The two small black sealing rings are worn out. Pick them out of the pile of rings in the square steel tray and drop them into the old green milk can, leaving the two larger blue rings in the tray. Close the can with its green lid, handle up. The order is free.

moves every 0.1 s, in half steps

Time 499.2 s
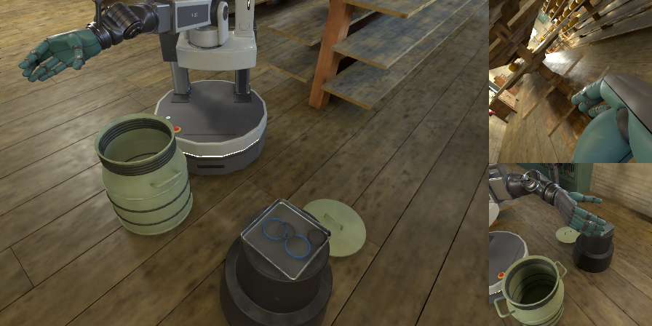C545 R399581396504514401400508498093t515490622i521603619m504605623r487605619l472601598e432581469

R500500498
Rm500499500
Ri498500500m500485501r500493502l500498501
Ri496500500m500461494r500464501l501481507
Ri495500500m501442477r501442485l504457503
Rm502448466r503438464l509439482
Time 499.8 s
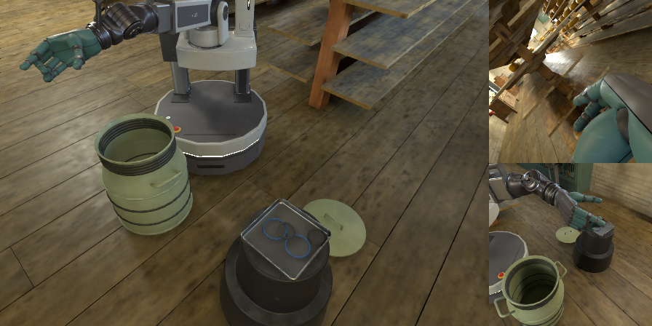C545 R399581396504514401400508498075t515490622i517603619m505556612r487559616l474571605e432581469

Rm502469470r504460461l509451468
Ri499500500m501489483r503483471
Rm501497493r501496487l503492484
Rl502498494
R510508497502498500500t500504500i500497501r500500497l502499497
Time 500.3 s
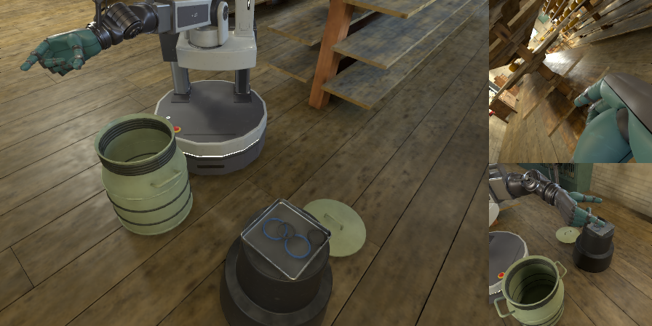C545 R399581396504514401400508497065t515490622i516603619m506537587r491532579l481532572e432581469

R524518495506496501500t500508500i500494502l501500498
R547532490511494505500t500510500i499491503
R569544487515490506500t500510499i499490502
R585554483519486506500t500510496i499490497
R591560483521486505500t500511489i500490492
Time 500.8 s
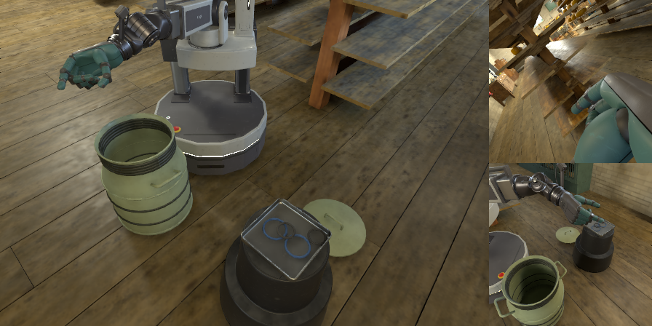C545 R415591393511526404401504490042t515505620i515589620m506536587r491532578l481532571e441585469

R592562480521486507500t500510487i501490486
R592562480521484507500t501510489i502490487
R593562482521484507500t501509492i502490491
R594560482521484505500t501510495i501490496
R594562480521484507500t501510497i501491499
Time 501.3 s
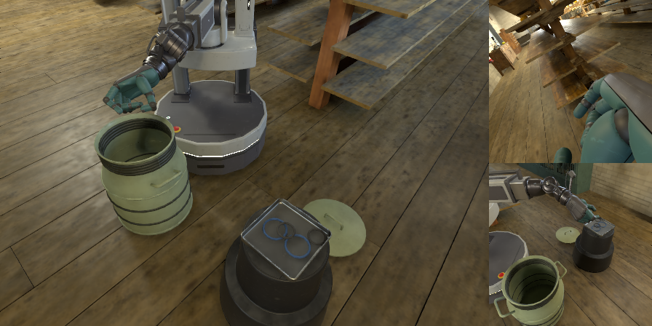C545 R440608389520544412402501478018t517521605i517573605m507536587r491532578l481532571e456592465

R592560480519480510500t501511498i501490499
R590562481520476512500i501495500
R588560481518472514500t500501500i500495500
R583556484516470516500i500498500
R575552485514468518500t500499500
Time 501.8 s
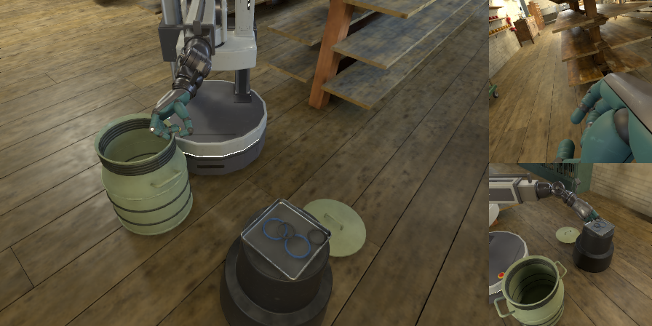C545 R463624385531560426410493456008t517528604i518565605m507536587r491532578l481532571e469600461

R569548485514466518500t500503500
R563544486512466519500t501502499i501497499m500500499l501500499
R557538487510466517500t501506497i502492496m500499496r500499496l501499497
R553538487508466517500t500500499i500499500m499500500r500499500l501500500
R549534488508466517500t500500501i499503501m500500501r500500501
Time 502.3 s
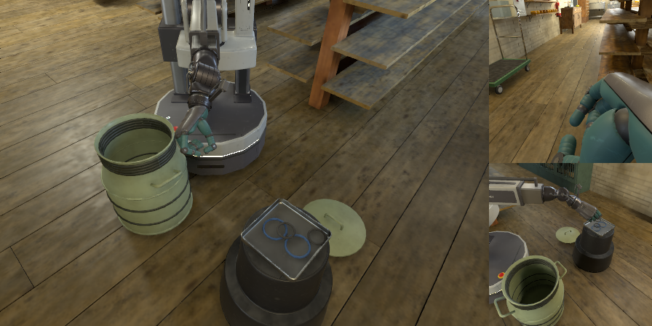C545 R479635382540572443429485431001t518532603i519561604m506536585r491531577l482532569e474606456

R547534488506466517500
R547532488506464517500
R545530488506466517500
R541530489506466519500
R539530489506466519500
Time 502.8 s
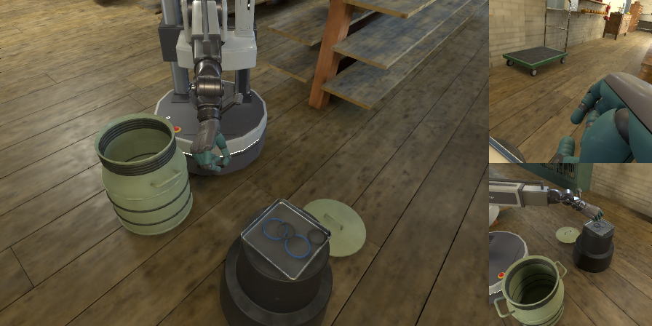C545 R491644380541582460457479412004t518531604i518565605m507536586r491531578l482532570e477610450

R539528489504464518500
R539526491504464516500
R537526491504466518500
R535526492504466518500
R535526490504464518500
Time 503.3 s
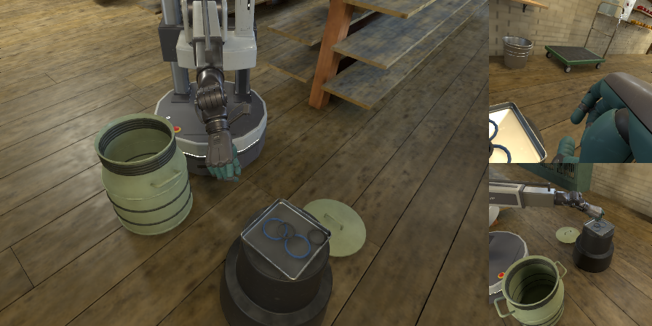C545 R501651378538589476489478403004t518531604i518565605m507536586r491531578l482532570e479613443

R535526492504464518500
R535524492504464518500
R535524492504464516500
R537524491504466516500
R537526491504466518500
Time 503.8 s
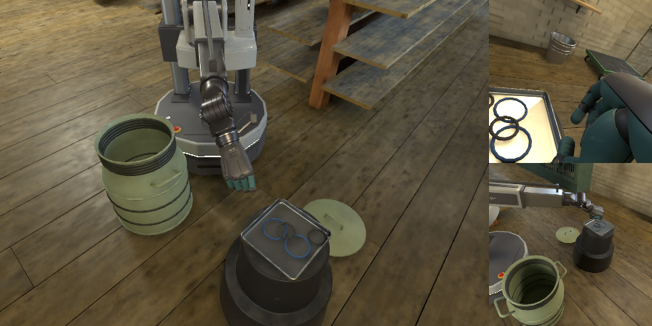C545 R511658377528595490523483404004t518531604i518565605m507536586r491531578l482532570e483615433

R535526492504466518500
R535526492504464518500
R535524492504466518500
R537524491504466516500
R537526491504466516500
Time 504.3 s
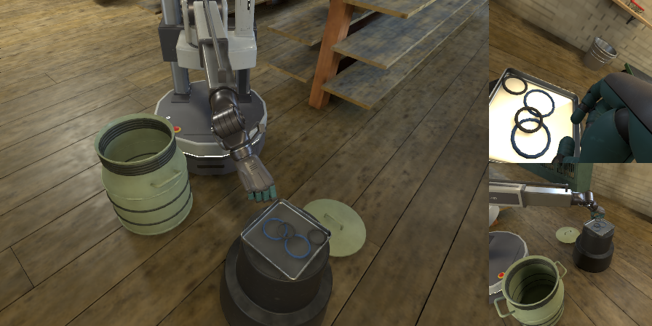C545 R520665375514599500554492416004t518531604i518565605m507536586r491531578l482532570e490616422

R535526494504466518500
R537526493504466518500
R537524493504464518500
R535524492504466516500
R533522494504468516500
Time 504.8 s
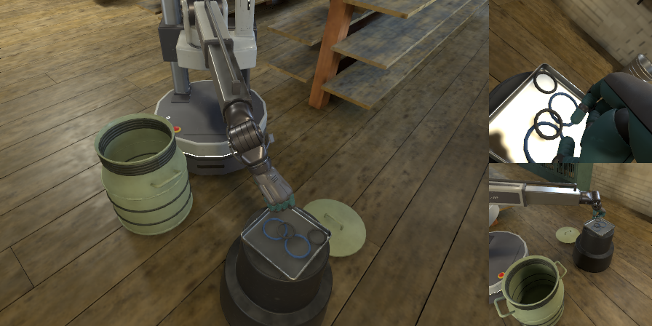C545 R529672374498600505577505437004t518531604i518565605m507536586r491531578l482532570e500619411

R530520494503474512500
R520514496501482508500
R510508497501490506500
hold
R500498500500498500500
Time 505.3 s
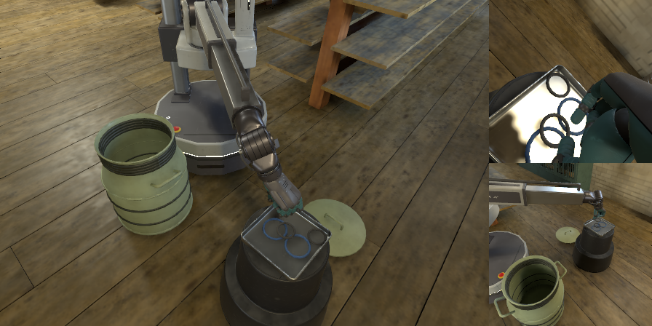C545 R533674373491599505584511446004t518531604i518565605m507536586r491531578l482532570e506620406

hold
hold
R500502500500502500500
R500518496500506500500
R499536492500512500500
R499562488500520500500
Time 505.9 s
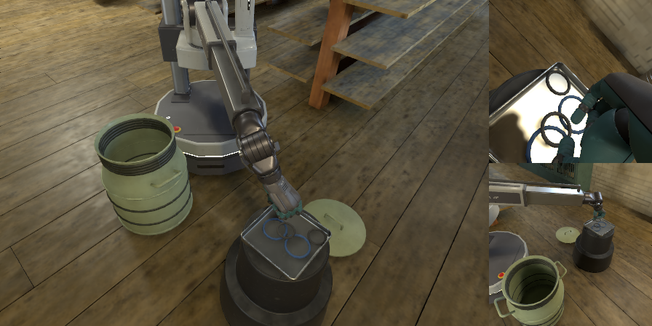C545 R533678372491599506582511443004t518531604i518565605m507536586r491531578l482532570e506623406

R499580488500524500500
R499576490500520500500
R499560494
R500542498
R500528500
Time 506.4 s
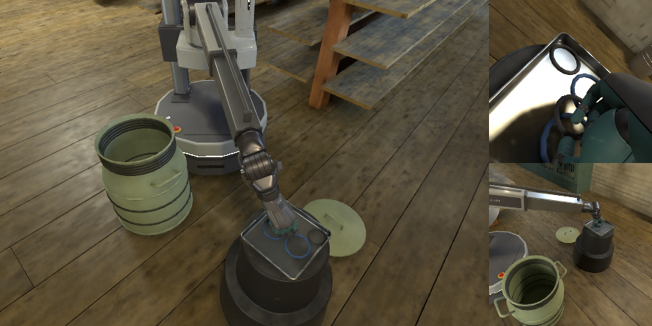C545 R533695370492599507574511433004t518531604i518565605m507536586r491531578l482532570e508638406

R498514500500502498500
hold
R500502500500500500500
R500500500t500502500i500499500
Rt500505500i501496500
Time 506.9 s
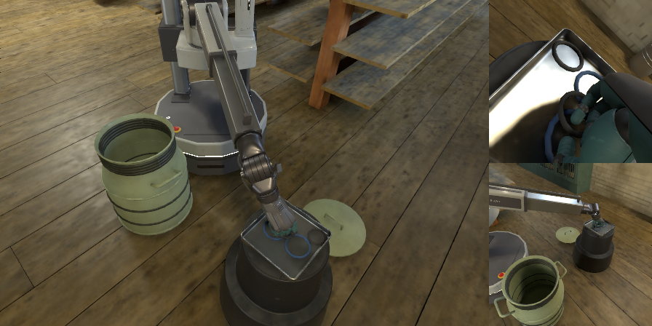C545 R533697370492599507573510433004t518531604i518564605m507536586r491531578l482532570e508640406

hold
Ri501495499
Rt500502500i501495499
Ri500495499
Rt499502500i500495499
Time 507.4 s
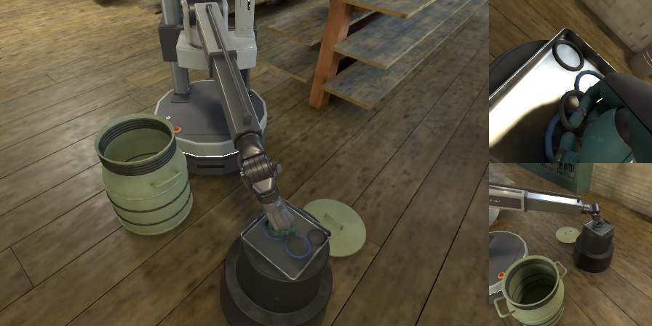C545 R533697370492599507573510433000t518536605i519557604m507536586r491531578l482532570e508640406

Rt500501499i500499499
Rt500501498i500498498m500500499r500499498l501500499
Rt501504496i501496497m500498496r500499496l501499497
R500498500l502499496
R500492500t501505498i501495497m500498496r500499496l502499496
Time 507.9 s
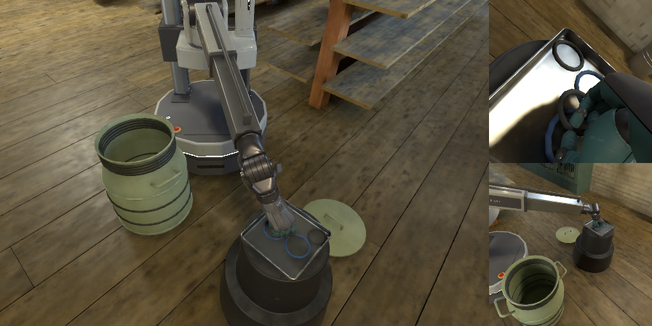C545 R533697370492599507573510433000t518538603i519556603m507535584r492531575l482531568e508640406

R500488500i501494497m500498496r500499496l502500496
R498484500m500498496r500499496l501500496
R498480500m500499496r500499496l501499496
R498472500i501495497m500499496r500499496l501500496
R500466500m500499496r500499496l501500496
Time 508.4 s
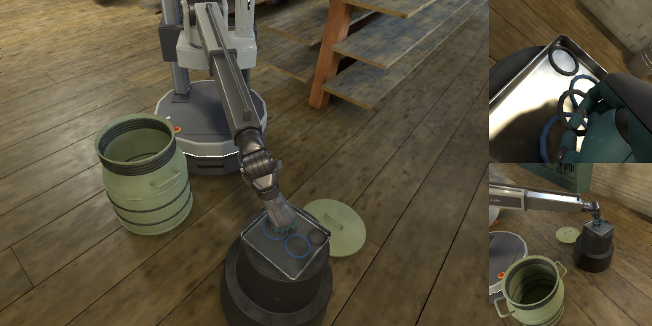C545 R533692370492599507573510433000t518538604i519555603m507533578r492529570l483530561e508636406

R500456500m500499496r500499496
R500448500m500499496r500499496l500500498
R498446498
R498452498m500500497r500500497l500501499
R498470500
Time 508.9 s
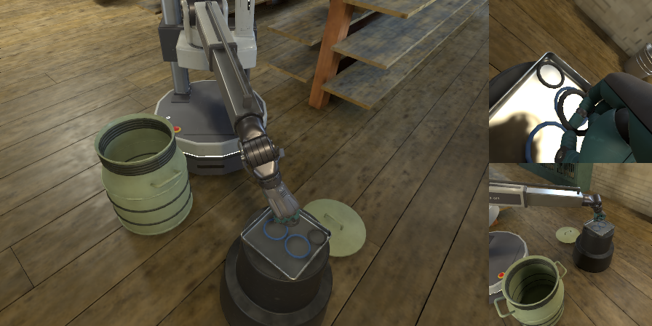C545 R533680370492599507573510433000t518538604i519555603m507532573r492528566l483531557e508625406

hold
Rm500501498r500501497
hold
R498500500
R485496510501502494500
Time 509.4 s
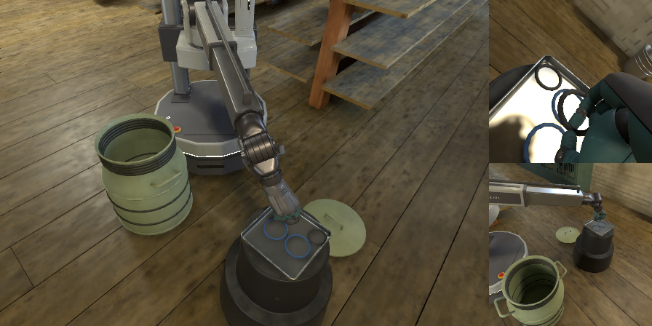C545 R532679371492599507573510433000t518538604i519555603m507533570r492529564l483531557e508624407

R467492522502506488500
R442486538505508479500
R422482550508512471500
R409478560508514467500
R405476562508514465500
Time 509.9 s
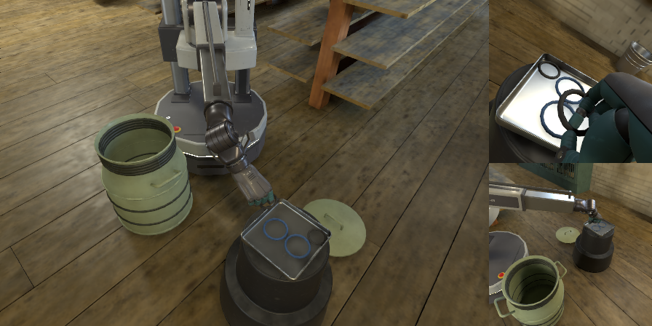C545 R516674383516598511567498426000t518538604i519555603m507533570r492529564l483531556e486624417

R407478562510514465500
R405480562510514465500
R405480564510514465500
R405480564510514467500
R404482567510514467500
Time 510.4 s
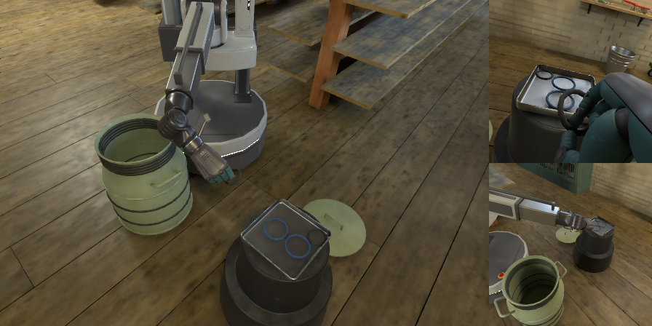C545 R492668399547587514554484417000t518538604i519555603m507533570r492529564l483531556e456627436

R404486567508514469500
R404490569508514471500
R404494567507514475500
R404498567505514479500
R406498568506514481500
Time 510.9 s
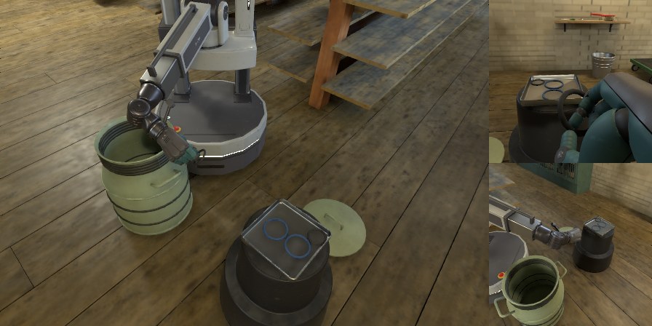C545 R468665417568573510538477410000t518538604i519555603m507533570r492529564l483531556e430632456

R406502568506512483500
R406506568504512485500
R404508569503514490500
R406512568503514494500
R406516568504512498500
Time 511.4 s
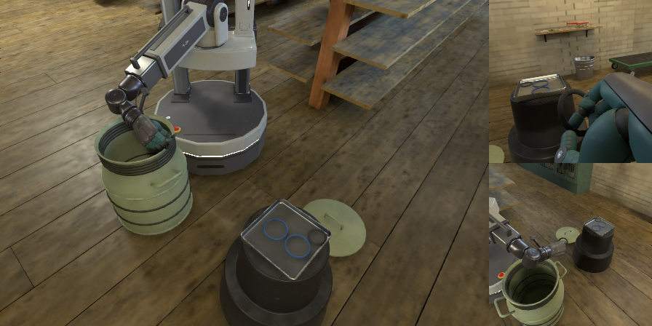C545 R444666435577564502523476406000t518538604i519555603m507533570r492529564l483531556e411637477

R408518568502512500500
R408518568502514500500
R408518568502512500500
R406520568502512502500
R408520568502512502500
